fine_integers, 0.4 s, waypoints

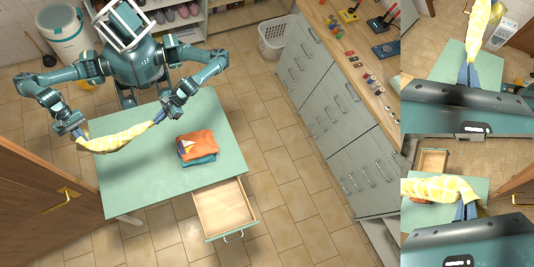R 520 -239 1223, 54 23 -81, 40 -92 1, 3. L 505 58 1221, 19 -75 -64, -97 -25 0, 2. Base. Camera 1015 108 2184, -39 10 -92, 26 97 0
52021,-23941,122345,-28184,-5934,-9129,272,50481,5782,122096,19334,-15060,9138,249,0,0,0

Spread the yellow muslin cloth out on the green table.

51892,-23985,122351,-27784,-4995,-8520,0,50284,5806,122098,19369,-15317,8896,508,13,9,1
